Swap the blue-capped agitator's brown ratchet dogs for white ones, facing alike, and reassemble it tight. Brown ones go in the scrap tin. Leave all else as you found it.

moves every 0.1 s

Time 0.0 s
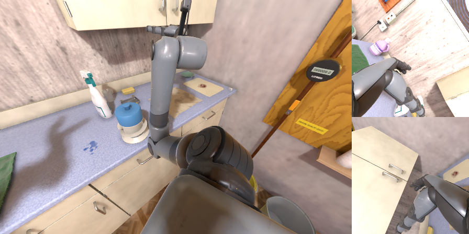C541 R490513383421486560559511580096t517487622i529606624m506607625r482607621e488604324 L396521292515496599598487485096t517513622i529394624m506393625r482393621e400576173 E440541

hold
R500498500 L500498500
R500494500e500494500 L500494500e500494500
R500489500e500489499 L500489500e500489500
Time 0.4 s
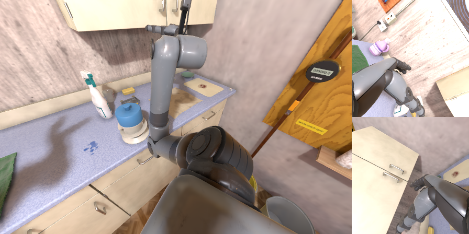C541 R490513383421486560559511580096t517487622i529606624m506607625r482607621e488604324 L396521292515496599598487485096t517513622i529394624m506393625r482393621e400576173 E440541

R500484499e501484498 L500484500e500484499
R501479499e500480500 L501479499e500480500
R501475500e499475503 L500475499e499476501
R500474500e498474504 L500474500e499476502
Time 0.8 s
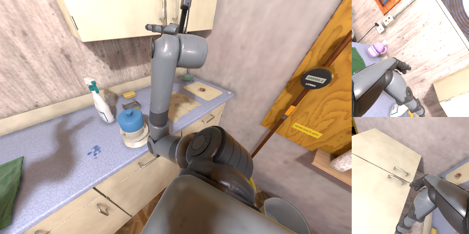C541 R490512383421486560559511580096t517487622i529606624m506607625r482607621e488604325 L396520292515496599598487485096t517513622i529394624m506393625r482393621e400577173 E440541

R500477500e499477502 L500477500e499477501
R500479500e500479501 L501479500e500479500
R500479500e500480500 L501479500e500480500
R500479500e500479500 L500479500e500479500
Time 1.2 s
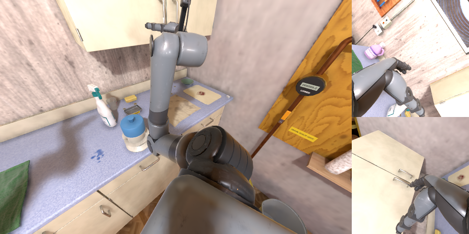C541 R490511383421486560559511580096t517487622i529606624m506607625r482607621e487603325 L396520292515496599598487485096t517513622i529394624m506393625r482393621e400576174 E440541

R500481500e500481499 L500480500e500480500
R500482500e501482499 L500482500e500481500
R500480500e500480500 L500481500e500481500
R501479500e500479501 L500479500e500480500
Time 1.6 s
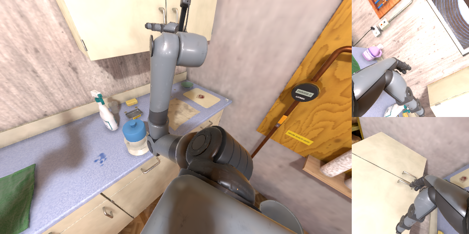C541 R490511383421486560559511580096t517487622i529606624m506607625r482607621e487603325 L396520292515496599598487485096t517513622i529394624m506393625r482393621e400576173 E440541

R501480499e500481499 L501480500e500480500
R500480499e500480499 L501480500e500480500
R500480500e500480499 L500480500e500480500
R500479500e500480500 L500479499e500479500
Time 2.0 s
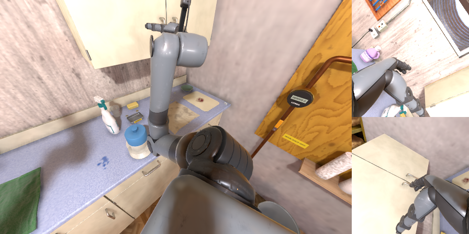C541 R490512383421486560559511580096t517487622i529606624m506607625r482607621e487602325 L396520292515496599598487485096t517513622i529394624m506393625r482393621e400575174 E440541

R500480500e500480499 L500480500e500480499
R500480500e500480499 L500480500e500480500
R501480500e501481499 L500480500e500480500
R500483500e502483497 L500483500e501481498
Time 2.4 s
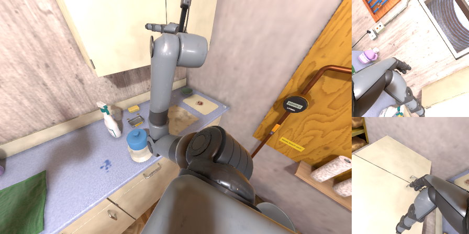C541 R490512383421486560559511580096t517487622i529606624m506607625r482607621e487604325 L396520292515496599598487485096t517513622i529394624m506393625r482393621e400577174 E440541

R500488500e502488495 L500488500e501485498
R500493500e501494497 L500493499
hold
hold
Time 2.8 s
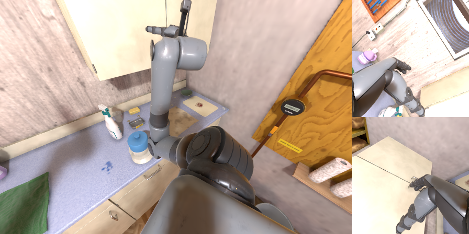C541 R490514383421486560559511580096t517487622i529606624m506607625r482607621e488604324 L396522292515496599598487485096t517513622i529394624m506393625r482393621e400576173 E440541

hold
hold
hold
B500500498
B501500492
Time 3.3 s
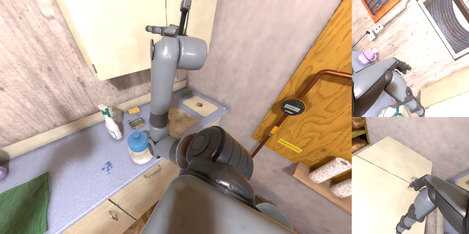C541 R490513383421486560559511580096t517487622i529606624m506607625r482607621e488604324 L396521292515496599598487485096t517513622i529394624m506393625r482393621e400576173 E440541

B503500483
B505500472
R501501502 L500501503 B506500464
B507500456
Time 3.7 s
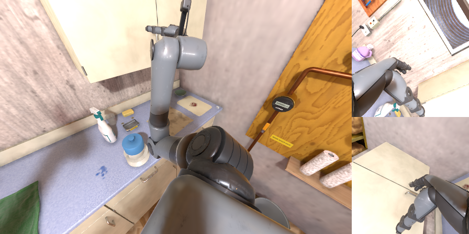C541 R490513383421486560559511580096t517487622i529606624m506607625r482607621e489604325 L396521292515496599598487485096t517513622i529394623m506393625r482393621e399576175 E440541

L501499502 B509500449
B510499442
R501500500 L501500501 B511499436
B511499431
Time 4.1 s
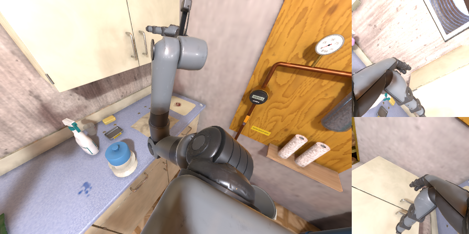C541 R490513383421486560559511580096t517487622i529606624m506607625r482607621e488604324 L396522292515496599598487485096t517513622i529394623m506393625r482393621e400576173 E440541

R501500501 B512499427
B513499423
B514499420
R501500500 B514499418
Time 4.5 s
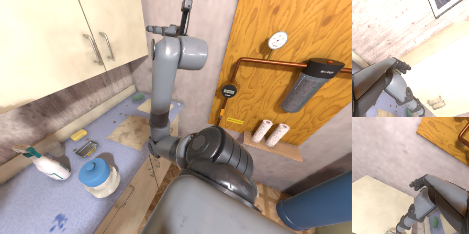C541 R490513383421486560559511580096t517487622i529606624m506607625r482607621e488604324 L396522293515496599598487485096t517513622i529394623m506393625r482393621e400576173 E440541

B514499417
B514499418
B514499420
B513499422
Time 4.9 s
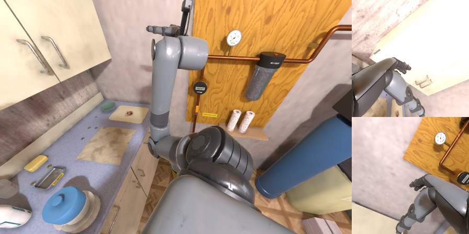C541 R490514383421486559559511580096t517487622i529606624m506607625r482607621e491604325 L396522293515496599598487485096t517513622i529394623m506393625r482393621e398576177 E440541

B512499425
B512499430
B511499435
B510499442
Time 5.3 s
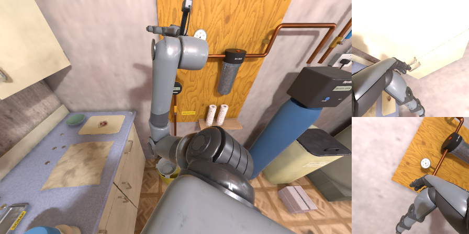C541 R490514383421486559559511580096t517487622i529606623m506607625r482607621e488604324 L396522293515496599598487485096t517513622i529394623m506393625r482393621e400576173 E440541

B509499448
R499499499 B508499456
B506499464
L500499498 B505499472
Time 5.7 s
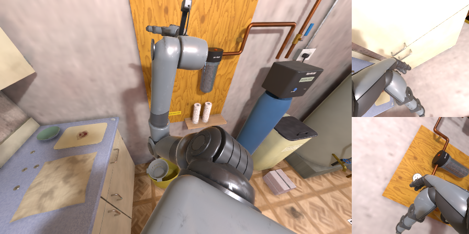C541 R490514383421486560559511580096t517487622i529606623m506607625r482607621e488604323 L396522293515496599598487485096t517513622i529394623m506393625r482393621e400576173 E440541

B503499480
L500500498 B502500489
R499500499 L499500498
hold
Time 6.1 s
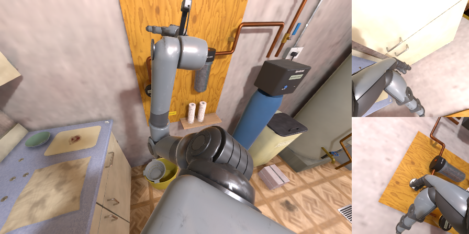C541 R490514383421486559559511580096t517487622i529606623m506607625r482607621e488604323 L396521292515496599598487485096t517513622i529394623m506393625r482393621e400576173 E440541

hold
hold
hold
E501500
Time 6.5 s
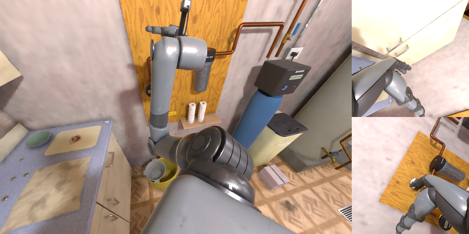C541 R490514383421486560559511580096t517487622i529606623m506607625r482607621e488604323 L396521292515496599598487485096t517513622i529394624m506393625r482393621e400576173 E440541

E512502
E534505
E564509
E594513
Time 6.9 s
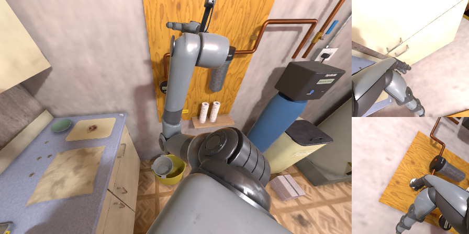C542 R508513384428486568568511573096t517487622i529606623m506607625r482607621e499604325 L404521305526496596596487473096t517513622i529394623m506393625r482393621e394576186 E447542

E621517
E642520
E656522
E661523
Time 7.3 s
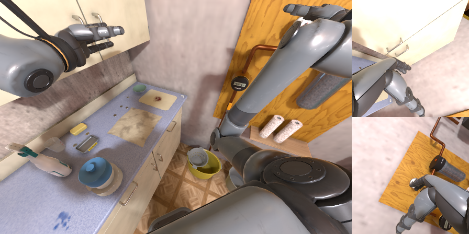C547 R601511350486486598598511516096t517487622i529606623m506607625r482607621e558602309 L470519351580496560559487420096t517513622i529394623m506393625r482393621e390574263 E485548

E657522
E645521
E625518
E598514
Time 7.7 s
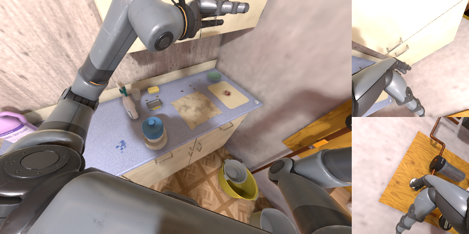C552 R652510272545486588589511456096t517487622i529606623m506607625r482607621e593600264 L546518349600496503502487401096t517513622i529394624m506393625r482393621e429572324 E520553

E566509
hold
hold
hold
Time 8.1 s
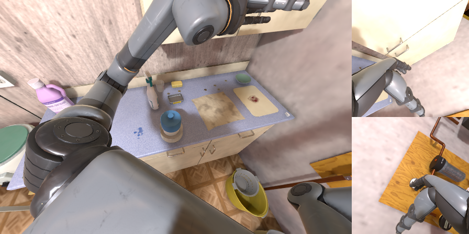C554 R657509247559486579581511442096t517487622i529606623m506607625r482607621e597600249 L565517341599496486485487402096t517513622i529394624m506393625r482393621e446572336 E530554

hold
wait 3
Rt504502501i500502499
Rt530521502i501506497m500507499r500502499
Rt556551492i502522487m500517496r499512495
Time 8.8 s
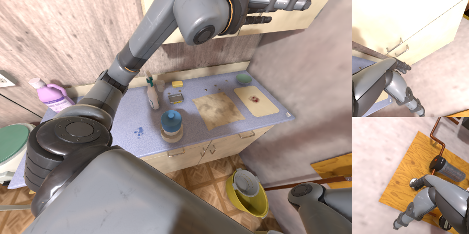C554 R657509247559486579580511442096t534497624i529607623m506611624r482608621e597600248 L566517341599496485485487402096t517513622i529394623m506393625r482393621e446572336 E530554

Rt556578472i504531480m500533487r498520491
Rt523589455i504531477m500532484r497532480
Rt488573458m500523486r498522485
Ri501507493m500513490
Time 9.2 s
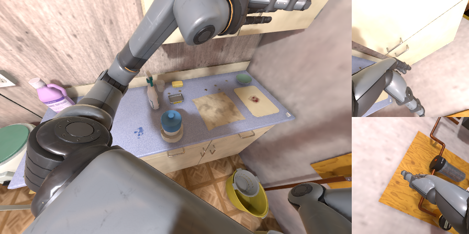C554 R657509247559486579580511442033t571594578i533639601m506646608r479639603e597600248 L566517341599496485485487402096t517513622i529394623m506393625r482393621e446572336 E530554

Rt488512494i500502497r499506494
Rt495495506i498483514m500486510r500498502
Rt494480513i494450527m500440520r504464518
Rt483467512i492427523m500404494r508416507
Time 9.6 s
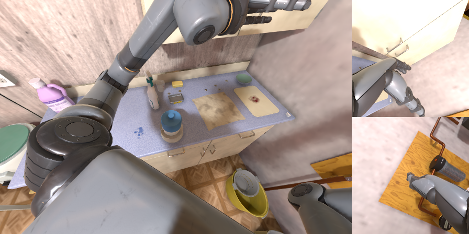C554 R657509247559486579580511442004t559590584i529608623m506612624r481621614e597600248 L566517341599496485485487402096t517513622i529394623m506393625r482393621e446572336 E530554

Rt470458504i493429508m500414460r508407467
Rt468460495r505437448
Rt479475494r501479459
Rt488488493
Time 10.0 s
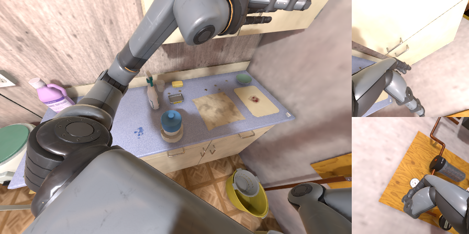C554 R657509247559486579580511442000t535548587i523542622m506544579r487540569e597600248 L566517341599496485485487402096t517513622i529394623m506393625r482393621e446572336 E530554

Rt491496496i500504501m500499495r500500496
Rt492497495i501507502m500500496
Rt492497495 Lr501507501
Rt492496496i501509504 Lr503532498
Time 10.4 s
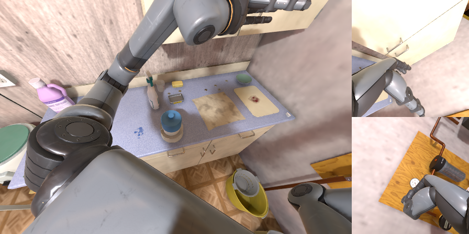C554 R657509247559486579580511442000t535547587i522534617m506544575r487540567e597600248 L566517341599496485485487402096t517513622i529394624m506393625r482397622e446572336 E530554

Rt493496495 Lr505561475
Rt493496496 Lr504557450
Rt493495495i501512506 Lr502534453
Rt493495496
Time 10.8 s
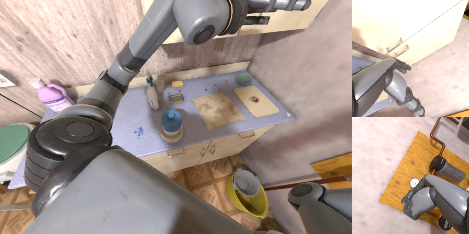C554 R657509247559486579580511442000t535546586i522534617m506544575r487540567e597600248 L566517341599496485485487402096t517513622i529394623m506393625r487460579e446572336 E530554

Rt493495495 Lr500501492
Rt495497497i501509503 Lr500500495
Rt510510507i501510502 Lr500499495
Rt511511507i501510502
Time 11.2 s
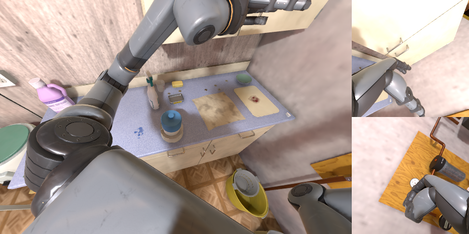C554 R657509247559486579580511442000t530543584i524548623m506544575r487540567e597600248 L566517341599496485485487402096t517513622i529394623m506393625r487460568e446572336 E530554

Rt511509507i501509502
Rt515490512i500504501
Rt516486513
Rt517485511
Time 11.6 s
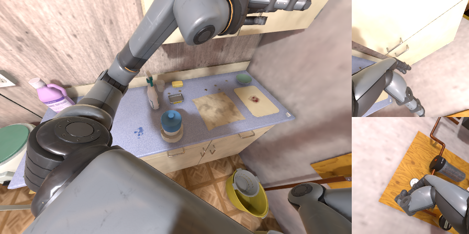C554 R657509247559486579580511442000t551541600i524556625m506544575r487540567e597600248 L566517341599496485485487402096t517513622i529394623m506393625r487460566e446572336 E530554

Rt518487506
Rt518489503
Rt513492502i500499500
Rt508495502
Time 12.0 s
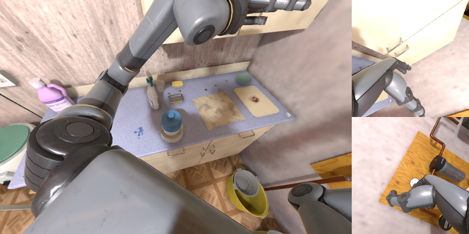C554 R657509247559486579580511442005t570528605i524556625m506544575r487540567e597600248 L566517341599496485485487402096t517513622i529394623m506393625r487460566e446572336 E530554

Rt504497502
Rt502497502
Rt502497502
Rt473512498i499493499
Rt452520477
Rt456517473
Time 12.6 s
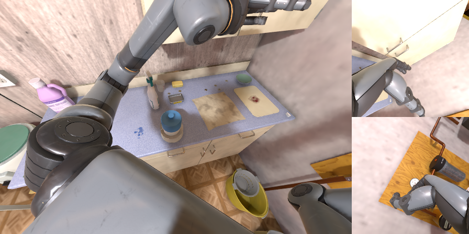C554 R657509247559486579580511442000t547537605i524551625m506544575r487540567e597600248 L566517341599496485485487402096t517513622i529394623m506393625r487460566e446572336 E530554

Ri500496499
Ri500496499
Rt498500496
Ri500499500
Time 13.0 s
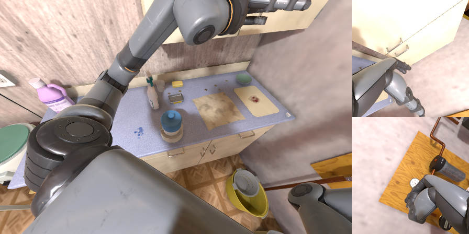C554 R657509247559486579580511442000t524544581i523547624m506544575r487540567e597600248 L566517341599496485485487402096t517513622i529394623m506393625r487460566e446572336 E530554

hold
hold
R495500512496498498500 L492509500498500505500t500495501i500504501m500505500
R490501526491496495500 L483519499496500511500t500490502i499510501m500511500
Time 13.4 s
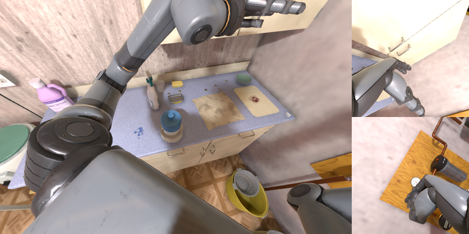C554 R656510249558487580581508442000t524544581i523547624m506544575r487540567e596601248 L564519341599499485485485402096t517512622i529395624m506394625r487460566e444572336 E530554

R484501540486494492500 L473529499495499517500t500487502i499511501m500512500
R479501551482492489500e493513488 L465537499493499522500t500488501i499512500m500512500
R476504558481490487500e493514485 L462542499492498525500i499511500m500512500
R475507559482488486500e493514485 L462544498492497526500i499511500m500512500
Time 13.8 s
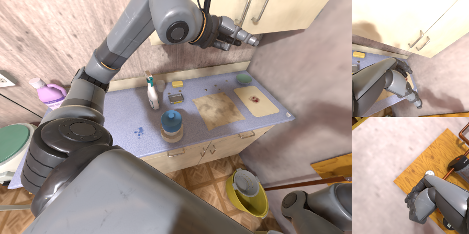C554 R646512273546501589587479455000t524544581i523547624m506544575r487540567e594606244 L549538340594531487496471404069t517497626i527412625m506411625r487460566e432567332 E530554

R474511559483487486500e493513485 L463545498492496527500i499512500m500512500
R473515557484487486500e494512484 L464545498493495527500t500498498i500505500m500505500
R471519555485487486500e495512482 L463545498493494527500t500492499i500505500m500505500
R469522553485487486500e496511481 L462546498494493526500t500490500
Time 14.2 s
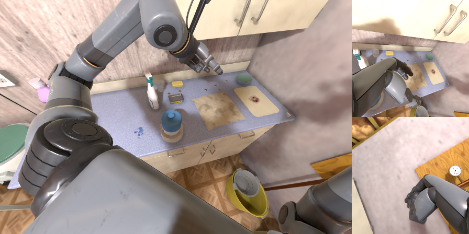C554 R633519298531515594585452480000t524544581i523547624m506544575r487540567e591611237 L532559340576564489517463409055t517492624i527420625m506420625r487460566e422561328 E530554

R468526551486487486500e495510481 L462547498495492526500t500498500
R467529548488486487500e496509481 L463546499495491527500t501486499i499509499m500509498r500500498
R466533545489486488500e497508481 L464546499496490527500t500497500i500501500m500501500r500500501
R465536543489486488500 L465546498498489526500t500499500r500500501e497482501
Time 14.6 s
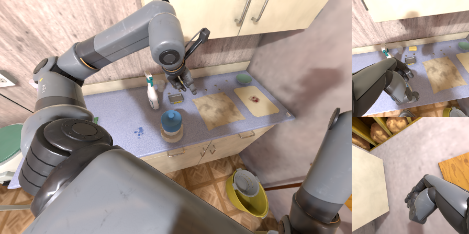C554 R618533318517528594576435506000t524544581i523547624m506544575r487540567e589615229 L515580339548587493543470415041t517483624i526425625m506425624r487460566e418556326 E530554

R463538539490485488500 L464547498499489526500t499502500m500496501e501475501
R463540535491485489500 L464546499499489525500i500498500e504477503
R461542531492485490500 L465544498500489523500e510487506
R460544528492485491500 L468541498501489522500e512495509
